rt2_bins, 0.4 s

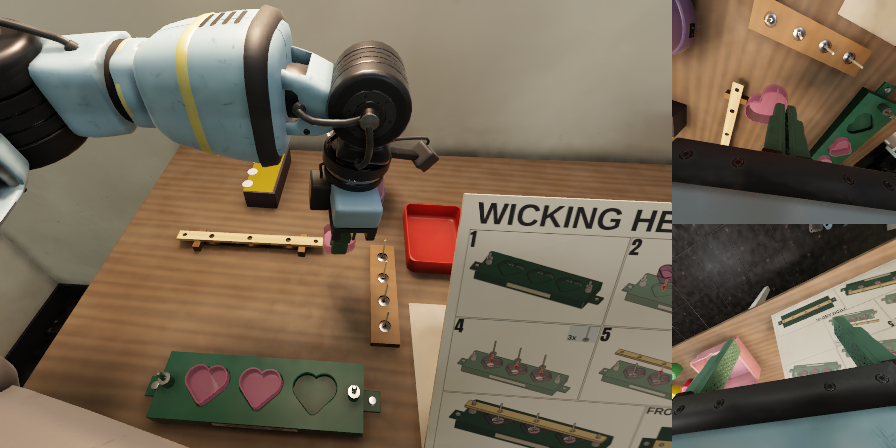R 301 -407 310, 0 0 -100, 0 100 0, 110. L 478 93 107, -3 11 -99, -93 -37 -1, 1. Base. Head 16 48. Camera 211 22 452, 64 18 -74, 27 -96 0

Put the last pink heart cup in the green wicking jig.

0 128 128 128 128 128 128 0 119 132 128 128 128 132 255 128 128 128 128 128
